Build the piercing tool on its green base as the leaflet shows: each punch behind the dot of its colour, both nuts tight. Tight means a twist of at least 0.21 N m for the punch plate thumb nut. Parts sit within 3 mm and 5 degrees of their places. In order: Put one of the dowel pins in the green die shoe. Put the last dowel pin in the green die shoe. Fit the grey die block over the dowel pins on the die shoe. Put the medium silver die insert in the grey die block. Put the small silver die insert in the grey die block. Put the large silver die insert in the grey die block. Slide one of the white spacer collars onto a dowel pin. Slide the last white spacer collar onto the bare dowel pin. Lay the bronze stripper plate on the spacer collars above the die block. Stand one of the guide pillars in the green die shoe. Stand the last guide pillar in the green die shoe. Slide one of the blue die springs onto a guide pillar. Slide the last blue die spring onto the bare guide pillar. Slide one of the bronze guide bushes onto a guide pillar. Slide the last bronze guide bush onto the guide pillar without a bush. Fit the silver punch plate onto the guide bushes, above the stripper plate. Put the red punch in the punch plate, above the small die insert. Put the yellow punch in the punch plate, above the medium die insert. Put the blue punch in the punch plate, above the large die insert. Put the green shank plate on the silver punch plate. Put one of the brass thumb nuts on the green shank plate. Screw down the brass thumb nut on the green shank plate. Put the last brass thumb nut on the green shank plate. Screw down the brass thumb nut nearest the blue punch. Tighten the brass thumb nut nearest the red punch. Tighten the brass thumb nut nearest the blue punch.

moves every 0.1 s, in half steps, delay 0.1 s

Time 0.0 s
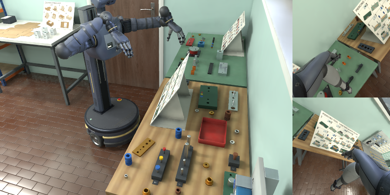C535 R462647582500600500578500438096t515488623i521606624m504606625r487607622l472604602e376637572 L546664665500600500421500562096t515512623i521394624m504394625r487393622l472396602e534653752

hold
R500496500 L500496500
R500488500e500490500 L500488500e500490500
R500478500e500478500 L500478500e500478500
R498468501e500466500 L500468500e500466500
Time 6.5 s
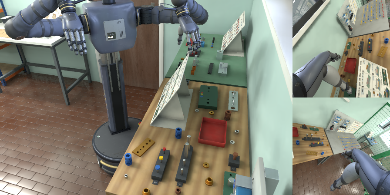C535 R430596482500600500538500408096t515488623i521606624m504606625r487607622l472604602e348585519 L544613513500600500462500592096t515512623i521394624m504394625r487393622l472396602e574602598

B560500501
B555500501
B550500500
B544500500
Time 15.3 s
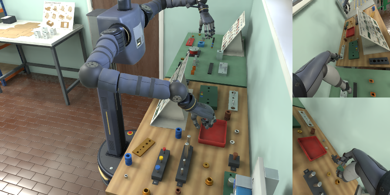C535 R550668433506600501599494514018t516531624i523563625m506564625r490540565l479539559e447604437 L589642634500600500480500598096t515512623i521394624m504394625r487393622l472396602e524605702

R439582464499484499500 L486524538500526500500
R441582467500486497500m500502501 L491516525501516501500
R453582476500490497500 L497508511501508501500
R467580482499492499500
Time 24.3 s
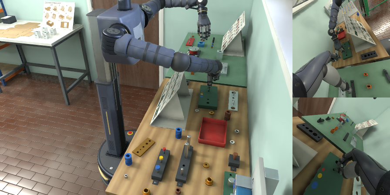C535 R593701571502600507524493597000t515539624i523557625m506552625r490542557l478541552e534623497 L587646642500600500497500600096t515512623i521394624m504394625r487393622l472396602e521604703

R500510500
R499510499
R499506499
hold
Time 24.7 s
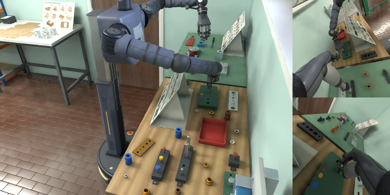C535 R593703571501600507524493597000t515539624i523557625m506552625r490542557l478541552e534625498 L587646642500600500497500600096t515512623i521394624m504394625r487393622l472396602e521604703

R500500500
hold
hold
R500504500498500504500
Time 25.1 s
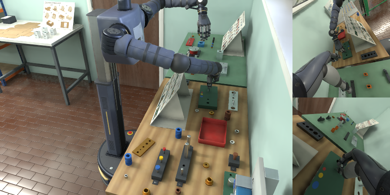C535 R593704571501600507524493597000t515539624i523557625m506552625r490542557l478541552e534625498 L587646642500600500497500600096t515512623i521394624m504394625r487393622l472396602e521604703

R503510500
R501514501498498504500
R500514500t500505499i500496499m500499500
R500508500500500500500t500502500i500499500m500499500
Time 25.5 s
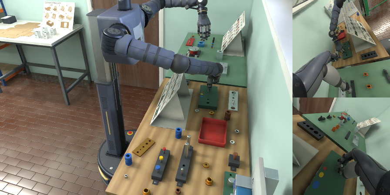C535 R593706571498600506524495597000t515539624i523557625m506552625r490542557l478541552e534627500 L587646642500600500497500600096t515512623i521394624m504394625r487393622l472396602e521604703

Rt500499500i500501500m500501500
Rt500498500i499502500m500502500
Rt500497500i500503500m500504500
Rt500496500i500504500m500505500
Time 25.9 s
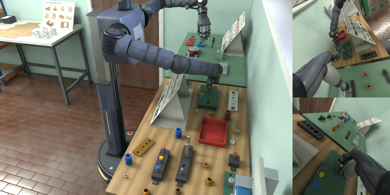C535 R593707571499600506524495597004t515537625i524559625m506554625r490542557l478541552e534628501 L587646642500600500497500600096t515512623i521394624m504394625r487393622l472396602e521604703

Rt500493500i500507500m500509500r500499504l500498502
Ri500504500l500499504
Ri500501500
Rr500500502l500500503
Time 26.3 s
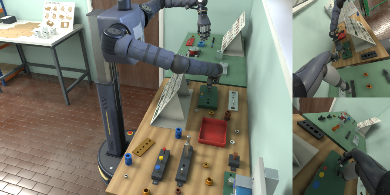C535 R593707571499600506524495597018t515531625i524565625m506563625r490541561l478540555e534628501 L587646642500600500497500600096t515512623i521394624m504394625r487393622l472396602e521604703

Rr500500502
Rr500500502l500500502
Rr500500502
Rr500500502l501500501
hold
R499496499
R499476499r500499501l500499501e506476492
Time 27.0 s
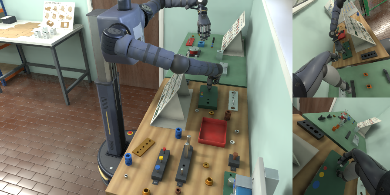C535 R593707571499600506524495597019t515530624i524563625m506564625r490541564l478540558e534628501 L587646642500600500497500600096t515512623i521394624m504394625r487393622l472396602e521604703

R500456494t500498500i500502500m500502500
R498444469500504500500r500499501
R496446438500506500500l501500500
R494466409500508500500e478468424
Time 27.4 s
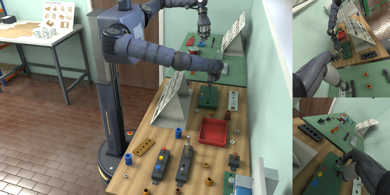C535 R593700570499600506524495597020t515529625i524564625m506565625r490540565l478539559e534621495 L587646642500600500497500600096t515512623i521394624m504394625r487393622l472396602e521605703

R493488394501508501500e469484424
R492496389501508501500e461494424
R490496391500508500500e459496428
R484498391500510500500e457496431
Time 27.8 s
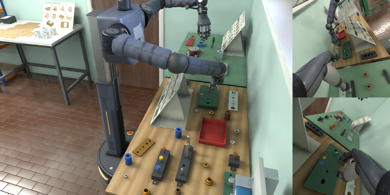C535 R592694546500600506531494595022t515528625i524565625m506565625r490540566l479539559e527616478 L587646641500600500497500600096t515512623i521394624m504394625r487393622l472396602e521604703

R482498391500510500500e451496434
R480496392500508500500e448496439
R477496392500508500500e445498442
R475496392500510500500e446498446
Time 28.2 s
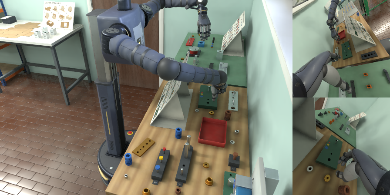C535 R588693522501600506538494592022t515528625i524565625m506565625r490540566l479539559e517615464 L587646642500600500497500600096t515512623i521394624m504394625r487393622l472396602e521604703

R472498395500510500500e445494450
R469496394500510500500e443494455
R465496396500510500500e437500457
R462496396500510500500e439500462
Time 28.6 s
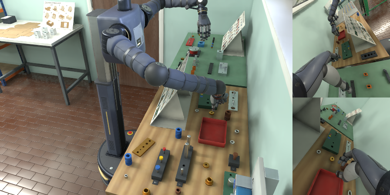C535 R582692499502600506545494589022t515528625i524565625m506565625r490540566l479539559e504614452 L587646642500600500497500600096t515512623i521394624m504394625r487393622l472396602e521605703

R459498398500508500500e444498467
R457498400500508500500e439498470
R453496401500510500500e441498473
R450496401500510500500e443496477
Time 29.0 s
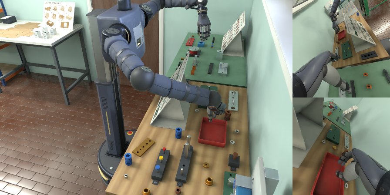C535 R573691476503600506551493586022t515528625i524565625m506566625r490540566l479539559e490614444 L587646642500600500497500600096t515512623i521394624m504394625r487393622l472396602e521605703

R449496402500510500500e448496480
R445498404500510500500e445498483
R443496405500510500500e445498486
R440496408500510500500e448496489
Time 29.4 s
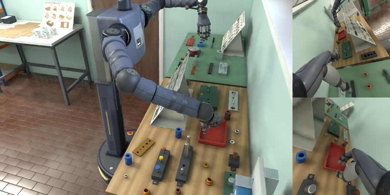C535 R562691454504600506557493582022t515528625i524565625m506565625r490540566l479539559e477614440 L587646642500600500497500600096t515512623i521394624m504394625r487393622l472396602e521604703

R437498411500508500500e458498490
R436496412500508500500e458498493
R434496413500510500500e459498495
R432498413500510500500e462498498
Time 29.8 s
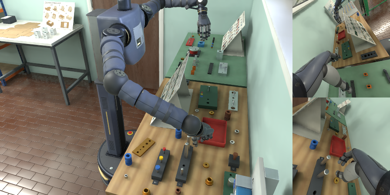C535 R548690434505600506563492577022t515528625i524565625m506566625r490540566l479539559e467613438 L587646642500600500497500600096t515512623i521394624m504394625r487393622l472396602e521604703

R430500418500508500500e475500497
R438518429500508500500
R451536442499506501500
R473544465499504501500
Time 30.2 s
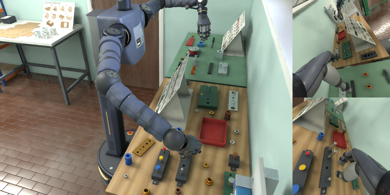C535 R533691416506600506568492573022t515528625i524565625m506566625r490540566l479539559e461613437 L587646642500600500497500600096t515512623i521394624m504394625r487393622l472396602e521604703

R490540487e510530505
R499524499e501524504
R499508501
hold
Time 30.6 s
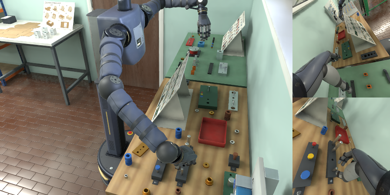C535 R529699412505600506569492572022t515528625i524565625m506566625r490540566l479539559e462619438 L587646642500600500497500600096t515512623i521394624m504394625r487393622l472396602e521605703

hold
hold
R500518500
R500536500e513530507
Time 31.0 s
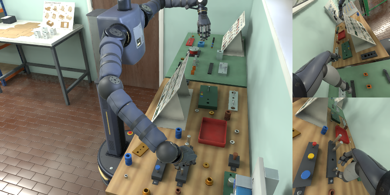C535 R529699412505600505569492572022t515528625i524565625m506566625r490540566l479539559e462619438 L587646642500600500497500600096t515512623i521394624m504394625r487393622l472396602e521604703

R501538501501500499500e512536510
R499532501e510528507
R499518501
R500506500
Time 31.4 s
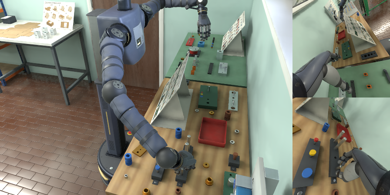C535 R529706412506600506569492572022t515528625i524565625m506566625r490540566l479539559e465626440 L587646641500600500497500600096t515512623i521394624m504394625r487393622l472396602e521604703

hold
Rt500505500i500496500m500496500
Rt500506500i500495500m500495500
Rt500506500i500495500m500495500
